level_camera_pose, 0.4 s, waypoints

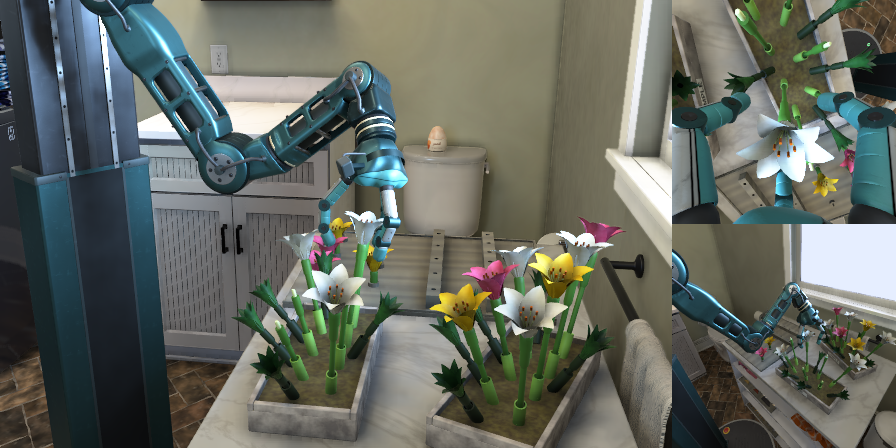R 39 381 1049, -16 98 -12, -46 3 88, 83, tips 0 -50 153, 43 25 152, -43 25 152. Base. Camera 585, 0 32 95, 100 0 0
R510595512484598488454503588083t500500500i500500500m500500500 B500500500

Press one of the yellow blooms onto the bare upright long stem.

R512580514484598488454503588083m499500500
